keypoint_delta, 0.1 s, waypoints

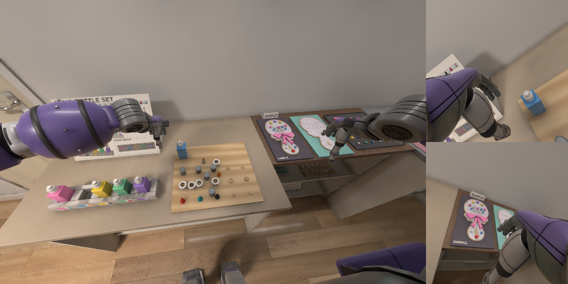R 394 368 313, 0 100 0, 34 0 94, 96, tips 15 -12 123, 21 106 124, 4 106 125, -13 107 122. L -210 423 393, 0 100 -1, 12 -1 -99, 58, tips 15 -10 125, 23 -83 126, 6 -84 126, -10 -40 66. Base. Camera 1430, 0 75 66, 100 0 0

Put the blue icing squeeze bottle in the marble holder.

R500500500500500500500499500t500500500 L544512530499500495500500504t500500500i500501500m500501500r500500500 B500499500
